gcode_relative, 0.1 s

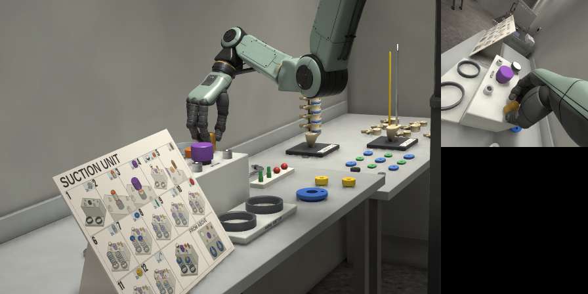R 510 -164 186, 2 2 -100, 41 91 3, 28, tips 19 32 149, 31 79 150, 8 80 150, -13 48 80. Base. Camera -186 1564 568, 35 -91 -22, -93 -35 -4

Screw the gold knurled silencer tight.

G91 G1 X-0.2 Y0.2 Z0.4 A0.1 B0.2 C-1.5 S23.6
M100 (thumb) 0.0 3.0 0.0
M100 (index) 0.0 -2.6 0.0
M100 (middle) 0.0 -2.6 0.0
